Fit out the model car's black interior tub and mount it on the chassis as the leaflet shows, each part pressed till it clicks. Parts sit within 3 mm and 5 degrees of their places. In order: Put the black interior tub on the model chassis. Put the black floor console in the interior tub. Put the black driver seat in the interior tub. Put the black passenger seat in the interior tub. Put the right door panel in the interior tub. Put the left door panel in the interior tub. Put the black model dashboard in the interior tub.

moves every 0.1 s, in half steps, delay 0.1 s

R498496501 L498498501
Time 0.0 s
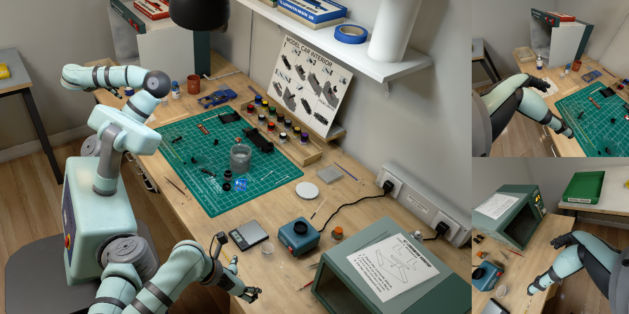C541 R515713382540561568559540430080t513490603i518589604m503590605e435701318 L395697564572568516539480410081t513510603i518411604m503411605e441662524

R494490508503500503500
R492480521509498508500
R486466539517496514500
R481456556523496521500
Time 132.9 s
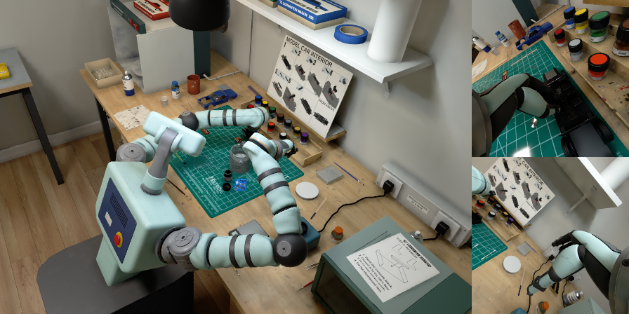C541 R549704484525594524572466560060t513489603i513589604m505537562e542703395 L531767592531595506561485422010t512471605i520450605m505449605e458734571

Lt501502500
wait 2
L496494499
L496480499
L498464499
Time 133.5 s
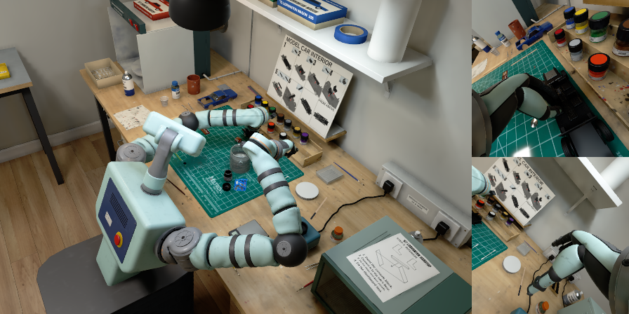C541 R549704484525594524572466560060t513489603i513589604m505537562e542703395 L531767592531595506561485422014t513474605i521447605m505448605e458734571

L497458497
L497460497
L498474499
L498488499
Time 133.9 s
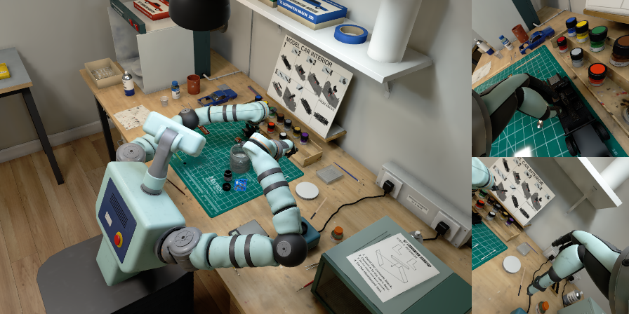C541 R549704484525594524572466560060t513489603i513589604m505537562e542703395 L531759592531595506561485422014t513474605i521447605m505448605e458729570

hold
hold
R495490497 L495488497
R493474496e496482499 L493472498e503486489
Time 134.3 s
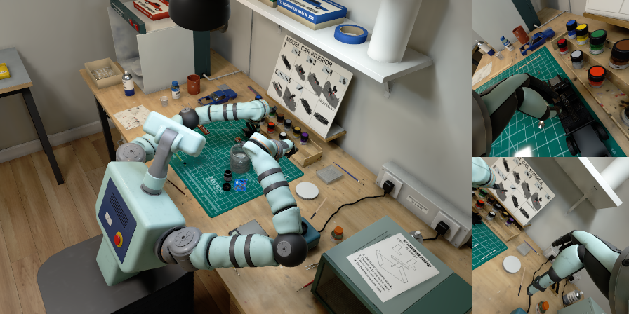C541 R549704484525594524572466560060t513489603i513589604m505537562e542703395 L531758592531595506561485422014t513474605i521447605m505448605e458729570

R493464498501500498500e491468496 L495462497501500498500e504484478
R496470499e493470496 L494468495e512506469
R500494500498500501500 L495496497499500502500e519532472
R505506503499500502500 L498512501499500502500e516530485
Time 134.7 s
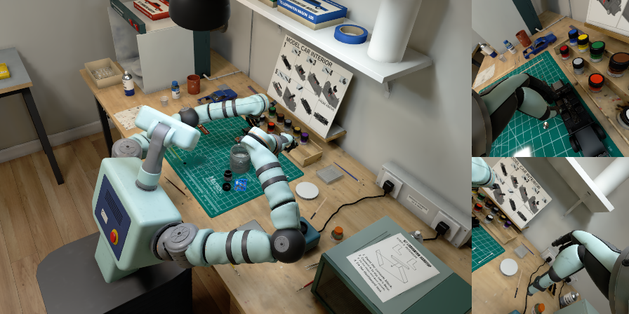C541 R548698484526593525572464560060t513489603i513589604m505537562e540696393 L530751592532594506561485422014t513474605i521447605m505448605e459726567

Le509516495
hold
R493492498
hold
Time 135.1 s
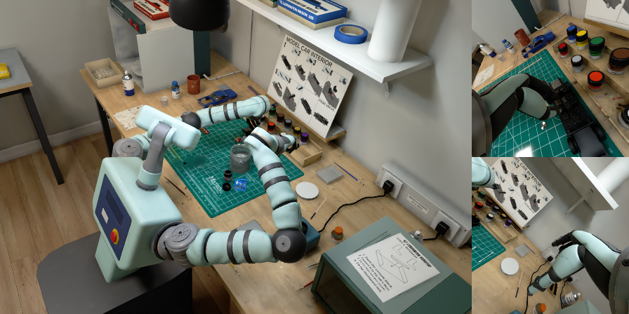C541 R550700485524594524572466560060t513489603i513589604m505537562e540697394 L531754592531595506561485422014t513474605i521447605m505448605e460730565

L494494495 B494497504
B483491511
B475486516
B476486514
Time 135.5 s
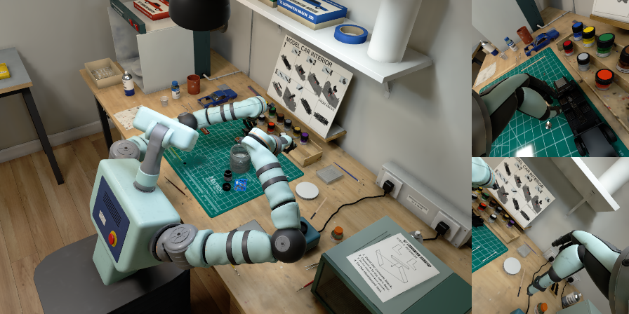C541 R546700484524594524571466562060t513489603i513589604m505537562e539697392 L526755591531595506563485424014t513474605i521447605m505448605e456730563

B485492508
B493496511
B493494525
B489491540
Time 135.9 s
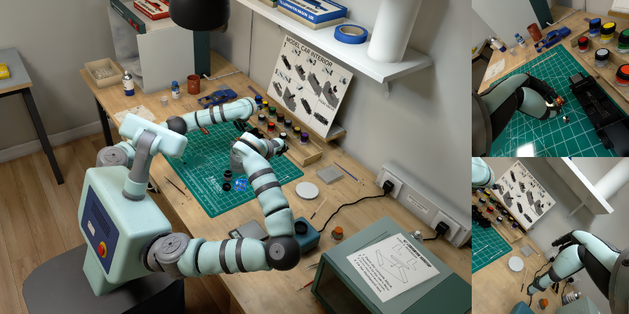C541 R541700481523594526568466565060t513489603i513589604m505537562e537697390 L516753588531595508566485426014t513474605i521447605m505448605e448730556

B486489545
B487490539
B492494523
B496498513
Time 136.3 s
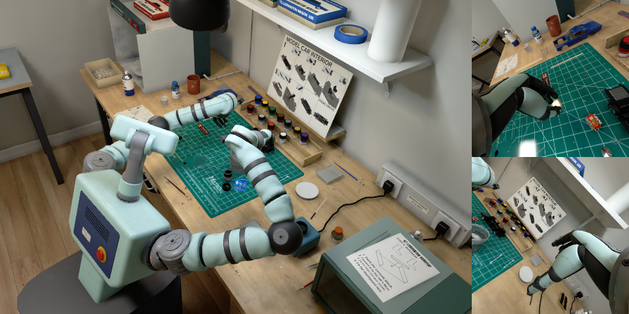C541 R530698490520594529560465572060t513489603i513589604m505537562e539696399 L493752593530595512574485435014t513474605i521447605m505448605e430729555

B495497521
B490493537
B487491547
B487491545
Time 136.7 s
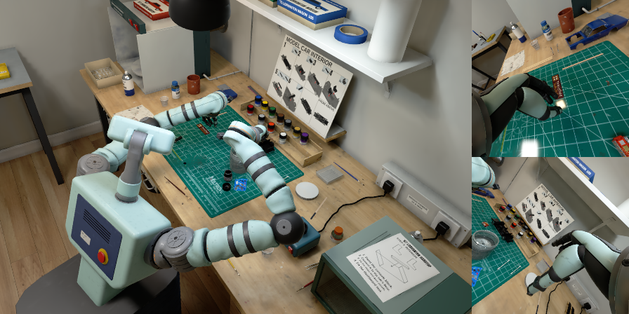C541 R525700499517594529554466577060t513489603i513589604m505537562e540697406 L479754598528595514579485441014t513474605i521447605m505448605e420730553

B490494533
B495497517
B497497515
B494495527
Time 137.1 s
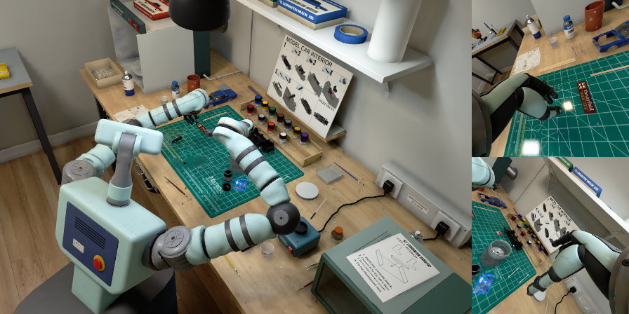C541 R517699504515594531547465581060t513489603i513589604m505537562e540697415 L462753598527595517584485448014t513474605i521447605m505448605e406730549

B491492541
B489491545
B490493538
B495497521
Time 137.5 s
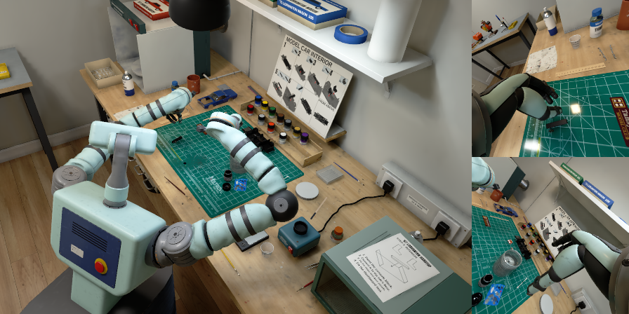C541 R505699511511594533537465586060t513489603i513589604m505537562e539697425 L440753599525595520590485458014t513474605i521447605m505448605e391729544

B502494509
B508484510
B512476515
B512477514
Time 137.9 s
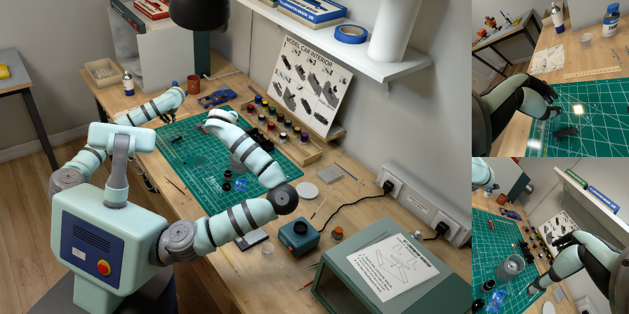C541 R505699516510594533533466588060t513489603i513589604m505537562e542697431 L436754600525595520591484462014t513474605i521447605m505448605e388730541

B506487508
hold
hold
hold
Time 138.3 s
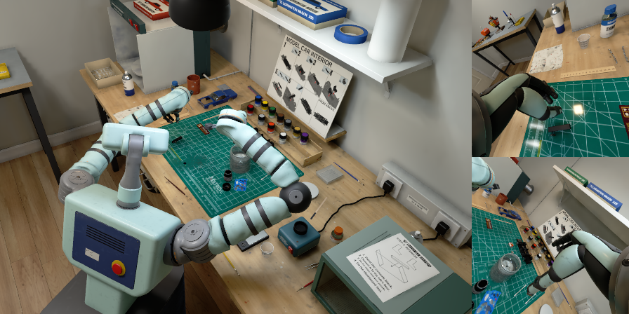C541 R510699517509594533531465589060t513489603i513589604m505537562e548697435 L439753600524595521592485464014t513474605i521447605m505448605e391730541

hold
hold
hold
hold
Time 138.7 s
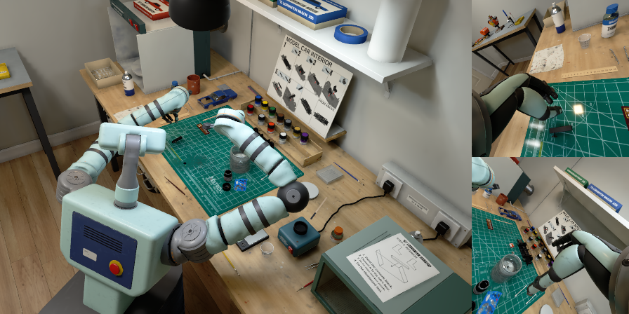C541 R510700517509594533531466589060t513489603i513589604m505537562e548697434 L439754600524595521592485464014t513474605i521447605m505448605e391730541

hold
hold
hold
Re498490492
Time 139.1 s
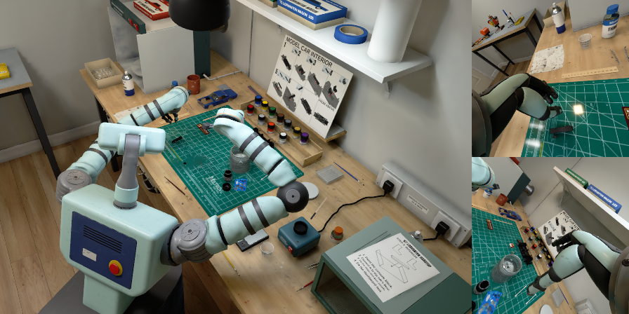C541 R509699517509594533531466589060t513489603i513589604m505537562e548697434 L438753600524595521592485464014t513474605i521447605m505448605e391730541

Re494474479
Re491468476
Re489468476
Re488470479
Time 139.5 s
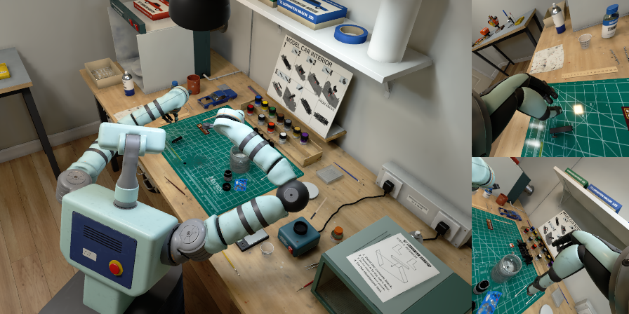C541 R509699517509594533531466589060t513489603i513589604m505537562e546692430 L438753600524595521592485464014t513474605i521447605m505448605e391729541

Re486472481
hold
hold
hold
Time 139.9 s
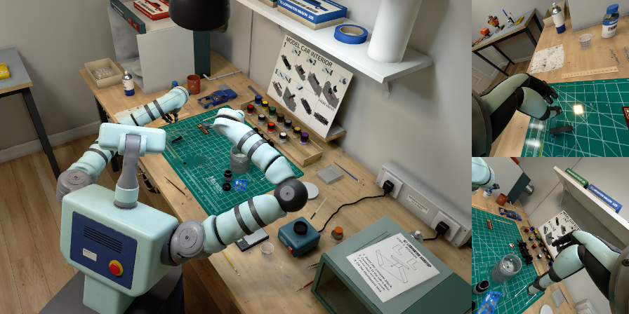C541 R509699517509594533531466589060t513489603i513589604m505537562e544686426 L438753600524595521592485464014t513474605i521447605m505448605e391730541

hold
R518502499500508500500t500505501i500495501
R541508499501516502500t500509500i499490498
R568514497501524504500t500512496i500489496
R589520497503532503500t500513489i500488489
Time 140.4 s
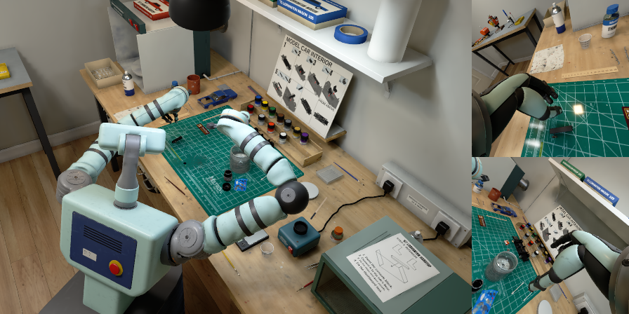C541 R516701517510594533539466586050t513496604i513581604m505537562e545687424 L438753600524595521592485464014t513474605i521447605m505448605e391730541

R597524497503536503500t500512487i500489488e510514485
R596524495503538503500t500510490i500490491
R596524493503538503500t501511495i501490496
R594526494503538503500t501510498
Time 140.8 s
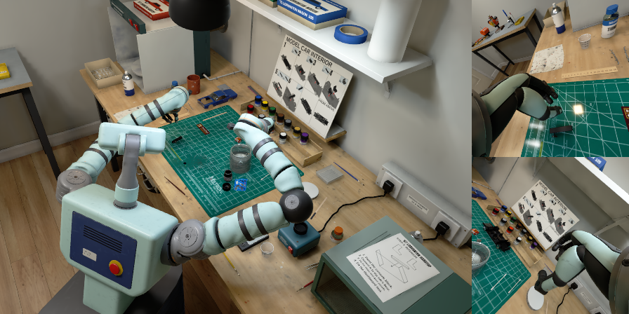C541 R537707516516594531561466571028t513511592i513567592m505537562e547691420 L439753600524595521592485464014t513474605i521447605m505448605e391729541

R591528490505538503500t501505499
R588526487507538502500t500502500i500496500
R585526484506538505500
R580528481506538505500i500498500
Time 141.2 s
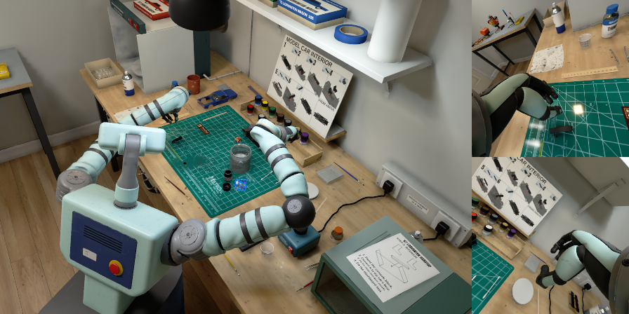C541 R558713514521593530580466550018t514518591i514560591m505537562e549695418 L439753600524595521592485464014t513474605i521447605m505448605e391730541

R575528478507538504500t500502500
R571528473507536502500t500503499i501496499m500500499
R570530469507536504500t500501500i500500501m499500500
R568530470507538504500t500501500i500501500m500500501e501504504
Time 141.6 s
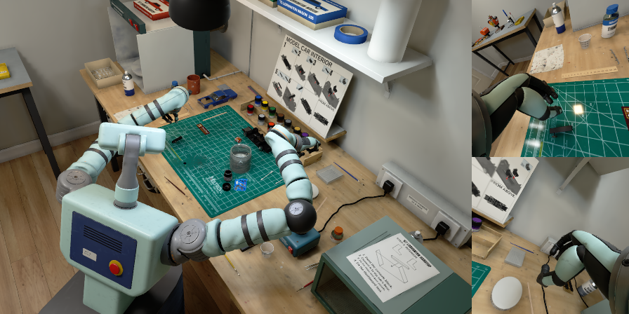C541 R575721510525593528592468524014t514520590i514557591m505537562e551698417 L439753600524595521592485464014t513474605i521447605m505448605e391729541

R566530470507538504500m500500501
R566528470507536504500
R566530470507536504500
R566530470507536504500
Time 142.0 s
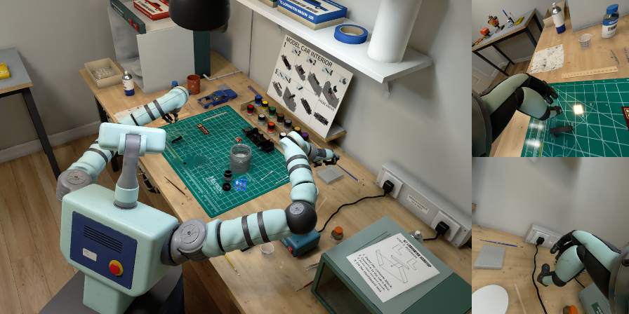C541 R591728503529592526596472495015t514520591i514559591m505536563e551699417 L439753600524595521592485464014t513474605i521447605m505448605e391730541

R566530469507536504500
R563530467509536504500
R558534464511536501500
R555538459511536501500
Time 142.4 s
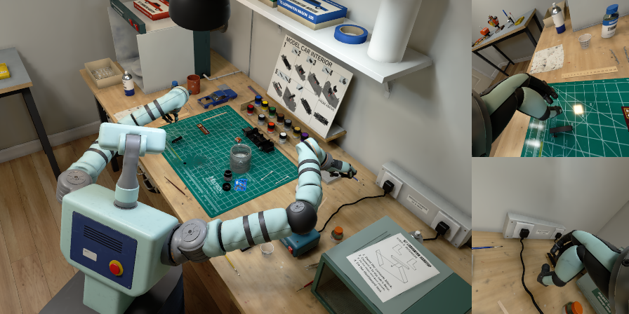C541 R606736496532592523592477467015t514520591i514559591m505536563e552702420 L439753600524595521592485464014t513474605i521447605m505448605e391730541

R551540454511536503500
R547542453512536505500
R544544450511536503500e501510518
R541546449513534502500
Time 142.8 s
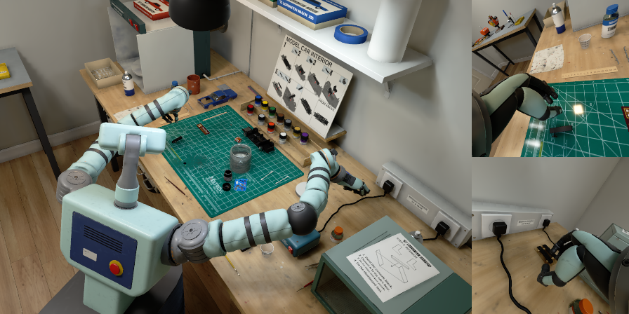C541 R618746487535591522579483442015t514520591i514559591m505536563e553705421 L439753600524595521592485464014t513474605i521447605m505448605e391730541

R539546447514534504500
R538548443514534504500
R536548444513534502500
R532546445511532503500
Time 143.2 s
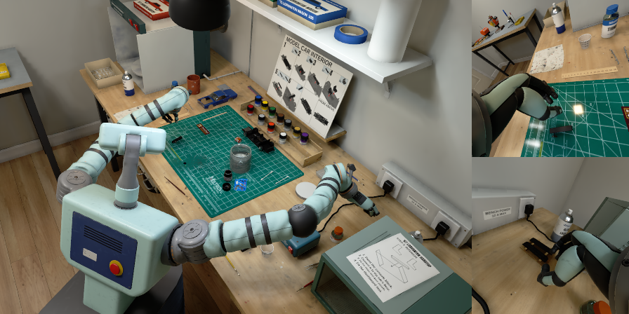C541 R628758475538590522562493422015t514520591i514559591m505536563e554708422 L439753600524595521592485464014t513474605i521447605m505448605e391730541

R521534458509524504500
R513518473507516502500
R506508484504508501500
R500500492502504499500
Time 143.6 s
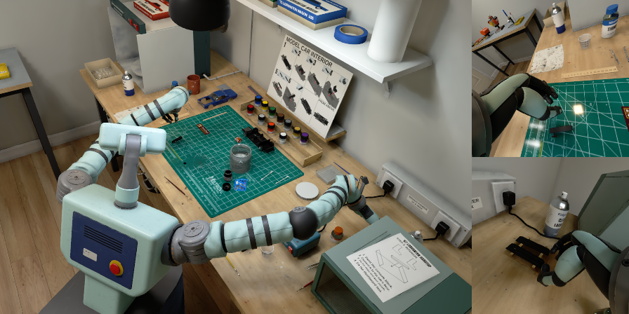C541 R633765467540589522548500412015t514520591i514559591m505536563e555712423 L439753600524595521592485464014t513474605i521447605m505448605e391730541

R497496497
hold
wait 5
R494494500
hold
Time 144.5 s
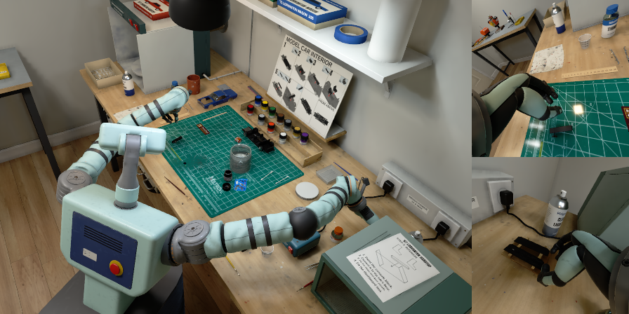C541 R633766467540589522547500412015t514520591i514559591m505536563e555712423 L439753600524595521592485464014t513474605i521447605m505448605e391730541

hold
hold
R509498504
R521502508
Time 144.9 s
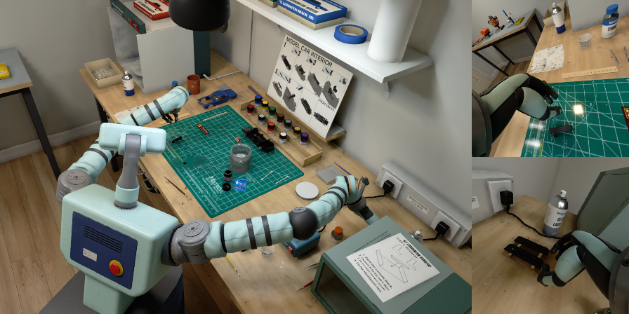C541 R633765467540589522547500412015t514520591i514559591m505536563e555712423 L439753600524595521592485464014t513474605i521447605m505448605e391730541

R529512514
R532518516
R519520507
R502518501
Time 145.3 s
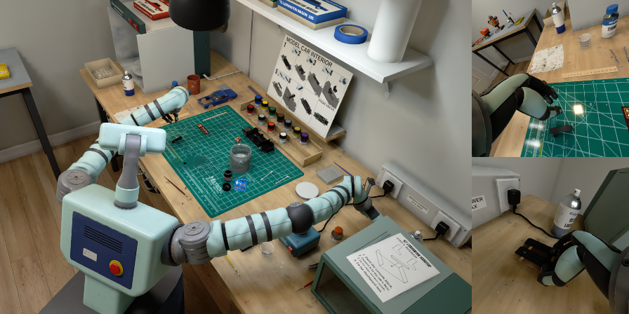C541 R640769470540589521547500412015t514520591i514559591m505537563e554718433 L439754600524595521592485464014t513474605i521447605m505448605e391730541

R495514497
R495510497
R495504497
R496500499498500501500
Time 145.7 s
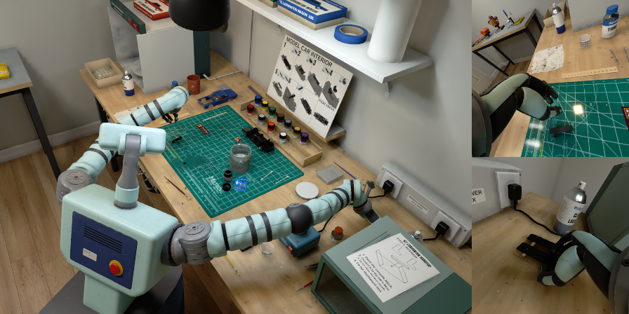C541 R641773470540589522547500412014t514520591i514558591m505537563e554721435 L438753600524595521592485464014t513474605i521447605m505448605e391730541

hold
Rt501503500i500498501
Rt501505500i500496501
hold
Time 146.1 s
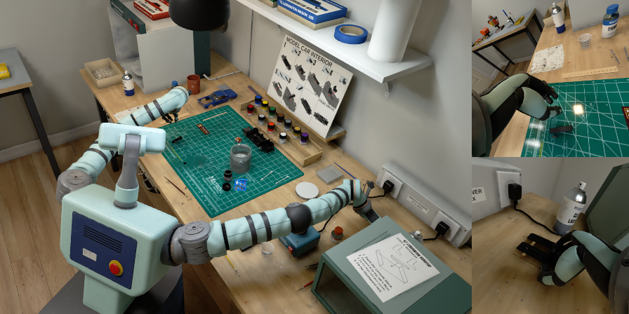C541 R641773470540589520547499412013t514521591i515558591m505536563e554721435 L438753600524595521592485464014t513474605i521447605m505448605e391730541

Ri500496501
Rt500502500i500496501
Rt500498499i500499499
Rt500500498i501497498m500500498
Rm500500497
R496496499t500503499i500496499
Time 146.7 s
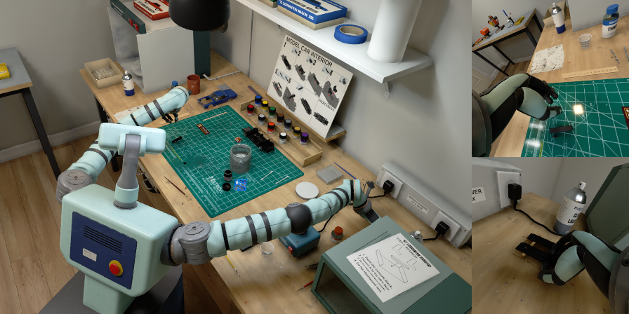C541 R641773470540589520547499412009t515524590i515554591m505537562e554721435 L439753600524595521592485464014t513474605i521447605m505448605e391730541

R496490499m500500497
R496480499t500504499i500496499m500500497
R495464497
R495452497t500502499i500497499m500500497
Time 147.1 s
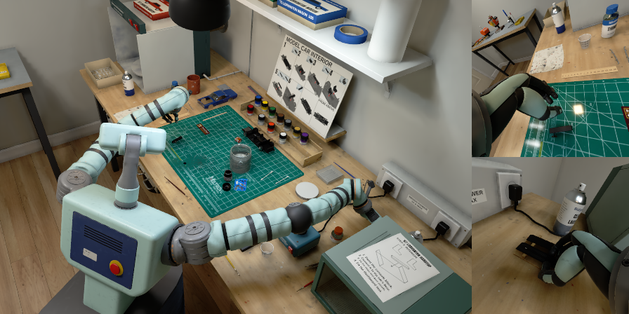C541 R641772470540589521547499412008t515524590i515553591m505537559e554720435 L439753600524595521592485464014t513474605i521447605m505448605e391730541

R495456497
R495470497m500500499
R496482499
hold
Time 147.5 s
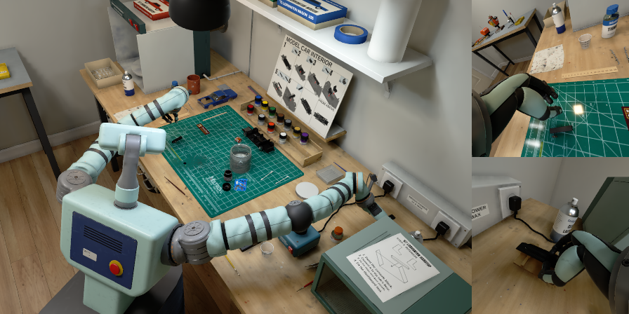C541 R641764470540589521547500412008t515524590i515553592m505537556e554717434 L439753600524595521592485464014t513474605i521447605m505448605e391730541

hold
hold
R491486505498494499500
R487474514495486497500
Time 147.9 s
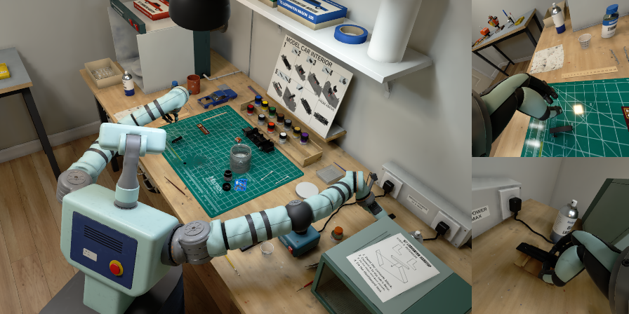C541 R641763470540589521548499412008t515524590i515553592m505537556e554717434 L439753600524595521592485464014t513474605i521447605m505448605e391730541

R482460524490478495500
R476450534488472495500e493470498
R475446536488470495500e493472496
R473446535486468494500
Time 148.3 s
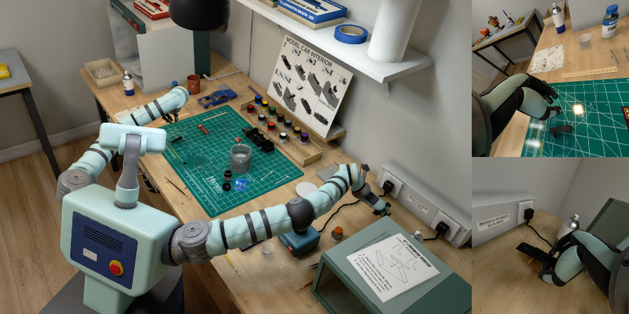C541 R637754477539590521562491422008t515524590i515553592m505537556e553712431 L439753600524595521592485464014t513474605i521447605m505448605e391730541

R471448536486466494500
R471448536488468493500
R468450532488468493500
R465452529488466495500
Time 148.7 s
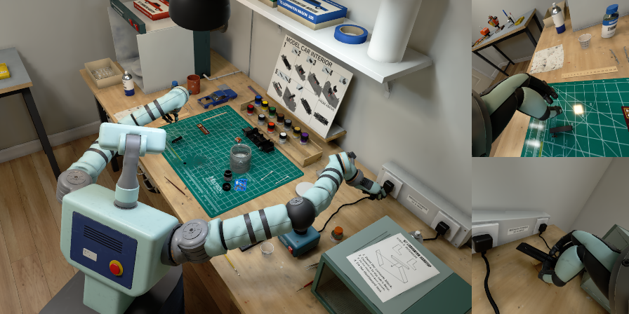C541 R631744485538590521579480441008t515524590i515553592m505537556e553707427 L439753600524595521592485464014t513474605i521447605m505448605e391730541

R463454529488466495500
R460456526488468495500
R455460523488468495500
R452464520488466495500
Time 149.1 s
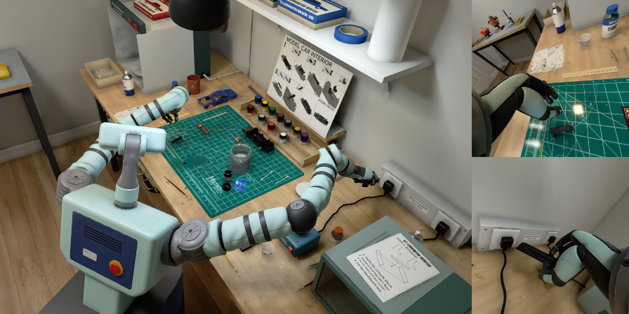C541 R623735491536591522590472465008t515524590i515553592m505537556e552703422 L439753600524595521592485464014t513474605i521447605m505448605e391730541

R449468517488466495500
R444470516489466497500
R442470515491466496500t500503499i501496498
R442470515490466495500i501495498m500501499
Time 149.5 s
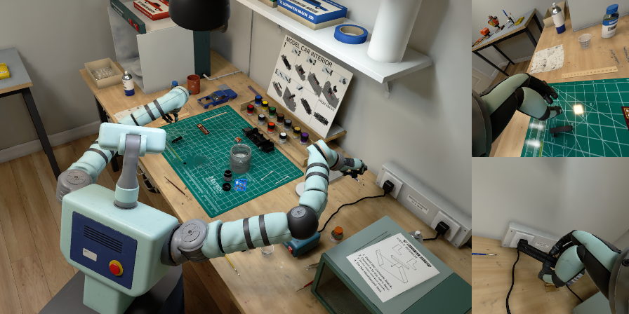C541 R612729495534591523594467492008t515524590i515553592m505537556e552702415 L439753600524595521592485464014t513474605i521447605m505448605e391730541

R444470516490466495500t500504499m500501498
R444470516491466496500i501494497
R444470514491466496500i501495498m500500498
R444470514490466495500t500505498
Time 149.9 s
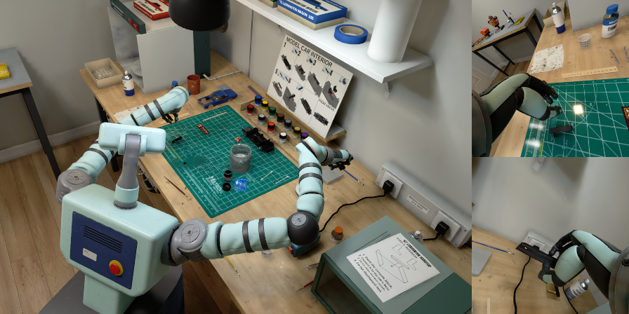C541 R600723499532592524591463519009t515524591i515553591m505538554e552702410 L439753600524595521592485464014t513474605i521447605m505448605e391730541

R442470515491466496500
R437470512491466496500
R432470509491466496500t500504498
R429470506493464496500t500505498
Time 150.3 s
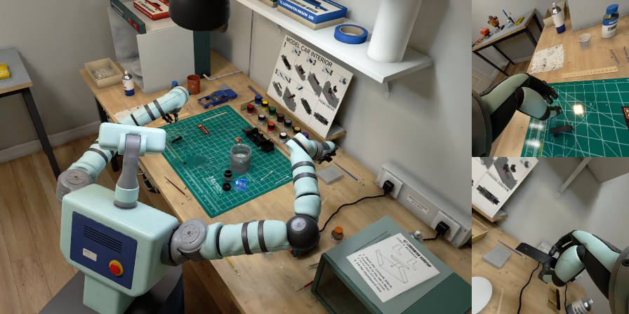C541 R587717502529592525581462545008t514524591i515553591m505537553e551701407 L439753600524595521592485464014t513474605i521447605m505448605e391730541

R426472503493464496500
R423474499493466496500e495492491
R420474498491466496500e494488495
R416474497491464496500
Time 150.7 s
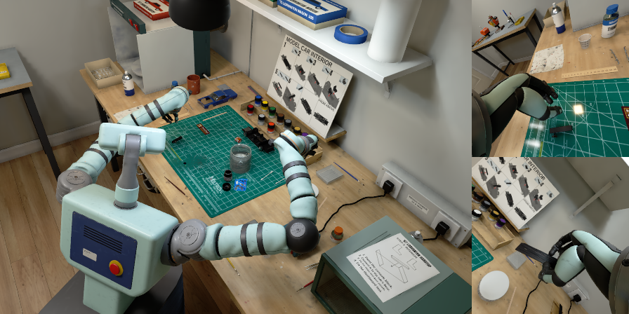C541 R570712503526593527565463567008t514524591i515553591m505537553e550700403 L439753600524595521592485464014t513474605i521447605m505448605e391730541

R413474496493464498500
R413474494493466498500
R415476493493466498500
R417476495493468498500
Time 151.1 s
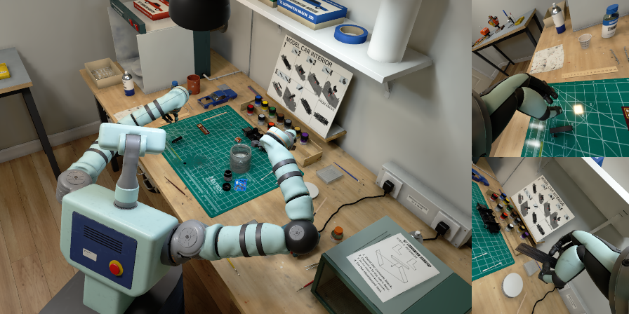C541 R552707502522594528543465583008t514524591i515553591m505537553e550699402 L439753600524595521592485464014t513474605i521447605m505448605e391730541

R434480494495474497500
R455486496498482499500
R477492498
Rt501503499i500497499
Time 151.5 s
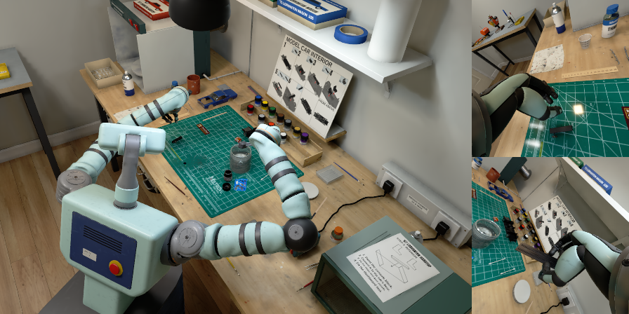C541 R540704501519594528528467590008t514524591i515553591m505537553e549698402 L439753600524595521592485464014t513474605i521447605m505448605e391730541

Rt501502499i500498499m500500501
Rm500500502
R497496497500498500500t500502499m500500503
hold
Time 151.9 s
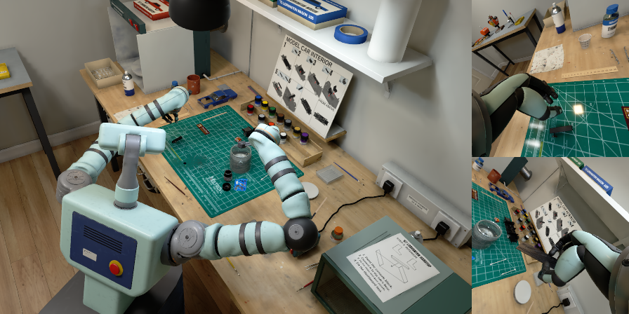C541 R539704501518594528528467590008t515524591i515553591m505537555e549697402 L439753600524595521592485464014t513474605i521447605m505448605e391730541

B497502497
B488507491
B479512484
B479512484
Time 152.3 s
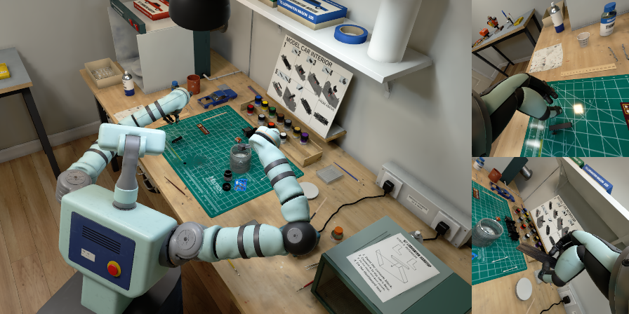C541 R539705497518594528529468590008t515524591i515553591m505537556e547698399 L440754598524595520592485463014t513474605i521447605m505448605e391730540

B487507490
B497502489
B504499476
B507497460
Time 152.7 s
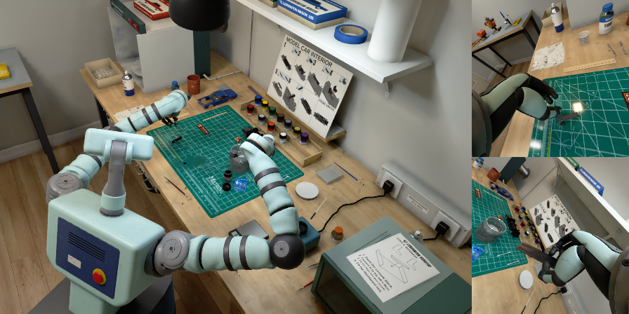C541 R536704488520594527533467589008t515524591i515553591m505537556e541697390 L442753593526595520590484459014t513474605i521447605m505448605e391730536

B507496454
R496490487 B505497459
R493492491 B503498474
B502499486
